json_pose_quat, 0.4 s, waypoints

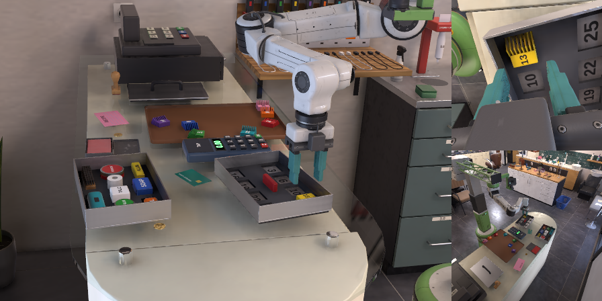R 642 259 1075, 0 0 -100, 99 12 0, 50. Base. Camera 1082 1467 1660, -19 -90 -38, -98 19 3
{"arm": {"position": [0.642, 0.259, 1.075], "rotation": [0.001, -0.663, -0.748, 0.002], "gripper": 0.050}, "base": [0.000, 0.000, 0.000]}

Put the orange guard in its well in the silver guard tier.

{"arm": {"position": [0.685, 0.156, 1.075], "rotation": [0.001, -0.860, -0.511, 0.000], "gripper": 0.054}}
